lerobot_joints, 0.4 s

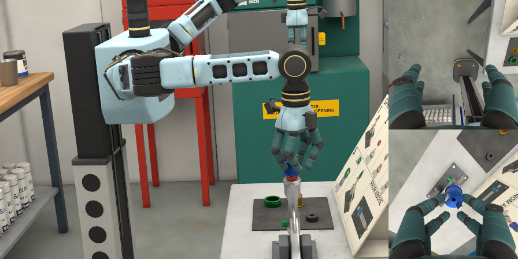R joints 117 65 -116 69 -78 93 136, 506 -485 224, -1 2 -100, 69 72 1, 27, tips 18 -21 131, 19 22 131, -19 14 129, -19 -14 129. L joints 132 41 -115 85 -60 97 -50, 496 223 344, 0 0 -100, 0 -100 0, 112, tips 19 66 131, 19 -66 131, -19 -66 131, -19 66 131. Torso joints 687. Base. Camera 552 -1808 693, -19 94 -28, 98 17 -7
{"right_j1.pos": 116.9, "right_j2.pos": 64.7, "right_j3.pos": -116.2, "right_j4.pos": 69.3, "right_j5.pos": -77.9, "right_j6.pos": 92.7, "right_j7.pos": 136.0, "right_grip.pos": 24, "right_thumb_x.pos": 18.3, "right_thumb_y.pos": -20.9, "right_thumb_z.pos": 131.4, "right_index_x.pos": 18.6, "right_index_y.pos": 22.3, "right_index_z.pos": 131.0, "right_middle_x.pos": -18.6, "right_middle_y.pos": 14.3, "right_middle_z.pos": 128.8, "right_ring_x.pos": -18.6, "right_ring_y.pos": -14.0, "right_ring_z.pos": 129.0, "left_j1.pos": 131.5, "left_j2.pos": 40.8, "left_j3.pos": -114.7, "left_j4.pos": 85.4, "left_j5.pos": -60.2, "left_j6.pos": 96.9, "left_j7.pos": -50.4, "left_grip.pos": 100, "left_thumb_x.pos": 18.6, "left_thumb_y.pos": 66.1, "left_thumb_z.pos": 131.0, "left_index_x.pos": 18.6, "left_index_y.pos": -66.1, "left_index_z.pos": 131.0, "left_middle_x.pos": -18.6, "left_middle_y.pos": -66.1, "left_middle_z.pos": 131.0, "left_ring_x.pos": -18.6, "left_ring_y.pos": 66.1, "left_ring_z.pos": 131.0, "t1.pos": 687.0, "forward.pos": 0.0, "left.pos": 0.0, "turn_left.pos": 0.0}

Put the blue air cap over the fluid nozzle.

{"right_j1.pos": 115.7, "right_j2.pos": 65.0, "right_j3.pos": -116.4, "right_j4.pos": 69.8, "right_j5.pos": -78.0, "right_j6.pos": 91.1, "right_j7.pos": 136.0, "right_grip.pos": 11, "right_thumb_x.pos": 18.3, "right_thumb_y.pos": -14.1, "right_thumb_z.pos": 129.5, "right_index_x.pos": 18.6, "right_index_y.pos": 11.6, "right_index_z.pos": 128.0, "right_middle_x.pos": -18.6, "right_middle_y.pos": 12.4, "right_middle_z.pos": 128.3, "right_ring_x.pos": -18.6, "right_ring_y.pos": -12.1, "right_ring_z.pos": 128.5, "left_j1.pos": 131.5, "left_j2.pos": 40.8, "left_j3.pos": -114.7, "left_j4.pos": 85.4, "left_j5.pos": -60.2, "left_j6.pos": 96.9, "left_j7.pos": -50.4, "left_grip.pos": 100, "left_thumb_x.pos": 18.6, "left_thumb_y.pos": 66.1, "left_thumb_z.pos": 131.0, "left_index_x.pos": 18.6, "left_index_y.pos": -66.1, "left_index_z.pos": 131.0, "left_middle_x.pos": -18.6, "left_middle_y.pos": -66.1, "left_middle_z.pos": 131.0, "left_ring_x.pos": -18.6, "left_ring_y.pos": 66.1, "left_ring_z.pos": 131.0, "t1.pos": 687.0, "forward.pos": 0.0, "left.pos": 0.0, "turn_left.pos": 0.0}
